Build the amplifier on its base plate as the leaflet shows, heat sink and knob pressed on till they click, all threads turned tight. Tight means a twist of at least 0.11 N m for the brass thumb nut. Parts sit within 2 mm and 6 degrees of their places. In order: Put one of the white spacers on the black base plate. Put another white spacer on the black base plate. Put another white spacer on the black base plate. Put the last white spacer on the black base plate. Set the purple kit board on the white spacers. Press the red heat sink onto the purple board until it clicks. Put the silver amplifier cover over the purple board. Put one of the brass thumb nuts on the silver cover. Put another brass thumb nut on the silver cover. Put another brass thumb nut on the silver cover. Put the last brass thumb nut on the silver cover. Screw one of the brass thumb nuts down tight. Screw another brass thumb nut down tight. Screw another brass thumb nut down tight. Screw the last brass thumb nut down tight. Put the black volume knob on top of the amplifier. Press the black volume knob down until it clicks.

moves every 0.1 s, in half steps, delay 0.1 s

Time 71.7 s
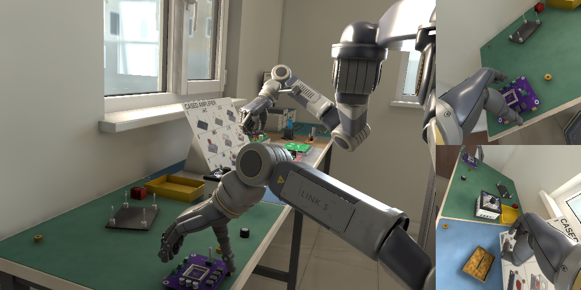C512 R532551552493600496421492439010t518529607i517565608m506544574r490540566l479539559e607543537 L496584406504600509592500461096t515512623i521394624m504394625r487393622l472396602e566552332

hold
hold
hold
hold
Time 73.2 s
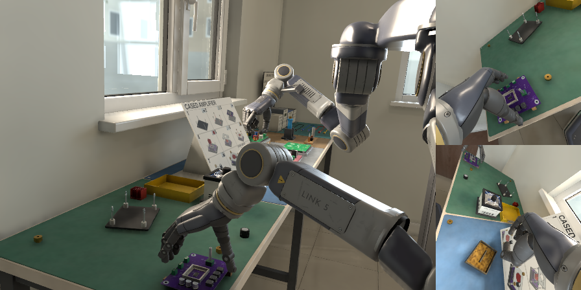C512 R534551554494600496421493439010t518529607i517565608m506544574r490540566l479539559e606543537 L496584406504600509592500461096t515512623i521394624m504394625r487393622l472396602e566552332

L498524498500498500500
L500528498
L502526500
L502516498
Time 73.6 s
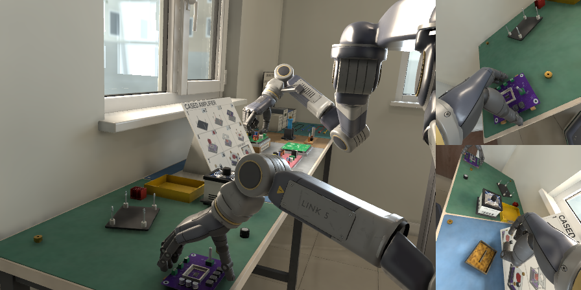C512 R534551554494600496421493439010t518529607i517565608m506544574r490540566l479539559e606543537 L495589406504600509592500462096t515512623i521394624m504394625r487393622l472396602e568554333

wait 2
L502500500t500496501i500504501m500504500r500504500l500503502
Lm500505500r500505500
Lt500496501i500506501m500505500r500505500l500503502
Lt500494500i500506500m500505500r500505500l500504502
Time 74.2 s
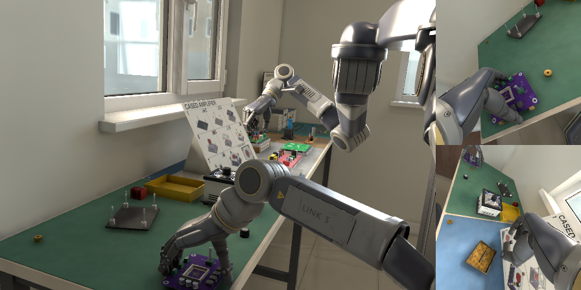C512 R534551554494600496421493439010t518529607i517565608m506544574r490540566l479539559e606543537 L495590406504600509592500462096t515508624i521398625m504397625r488398622l472398604e568554333

Lt500494500i500505500m500505500r500505500
Lt500497500i500502500m500506500r500505500l500503501
Lt500501500i500499500m500506500r500505500
Lm500506500r500500501
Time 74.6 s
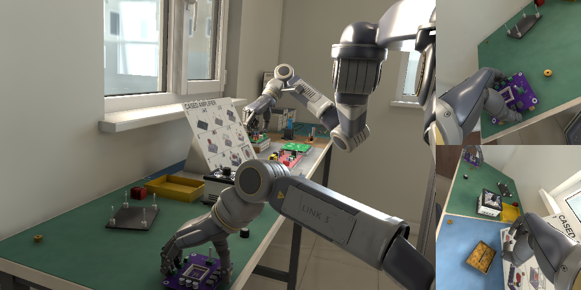C512 R534551554494600496421493439010t518529607i517565608m506544574r490540566l479539559e606543537 L495590406504600509592500462088t516505624i521402625m504403625r488403621l472403606e568554333

Lm500506500r500499500l501507503
Lt499496501i500501501m500501501r500499500l501511504
Lt500491502i500504501l500503502
Lt500487502i500506501m500501500r500501500
